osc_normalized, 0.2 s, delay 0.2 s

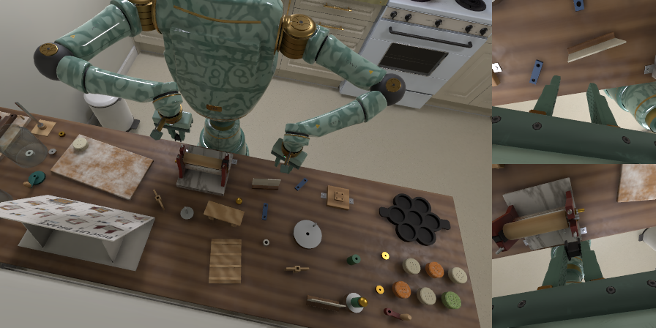R 310 -85 238, -7 -1 -100, 1 -100 1, 21. L 298 297 145, -1 -1 -100, -40 -92 1, 40. Base. Camera 804 178 1014, -49 -2 -87, -17 98 8

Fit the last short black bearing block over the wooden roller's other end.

[0.033, 0.006, -0.071, 0.000, 0.000, 0.000, 1.00, -0.032, 0.225, -0.122, -0.004, 0.005, -0.115, 0.27, 0.000, 0.000, 0.000]
